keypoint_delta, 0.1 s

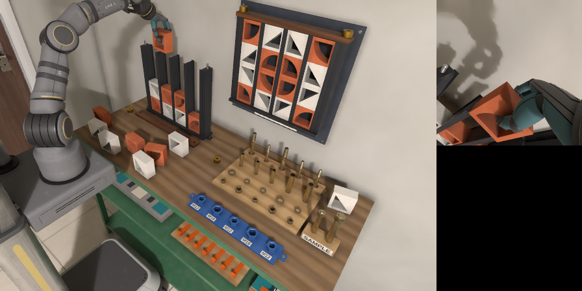R -212 406 1198, 11 99 4, 66 -10 75, 19, tips 13 22 104, 18 58 105, 3 48 105. Base. Camera 1599, 3 63 78, 100 -4 0

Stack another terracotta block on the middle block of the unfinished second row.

R510502509511498513491501491t500507498i500495499m500497499 B500500500
